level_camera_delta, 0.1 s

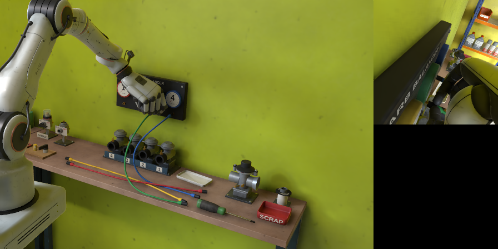R -99 510 1616, 14 94 31, 91 0 -42, 0, tips 25 54 154, 26 78 157, 9 64 89, -14 61 80, -31 59 73. Base. Camera 724, 2 32 95, 100 -7 0

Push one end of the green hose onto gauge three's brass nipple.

R502499504500500500500t502524487i505477485m500500500r500500500l501500500 B500500500
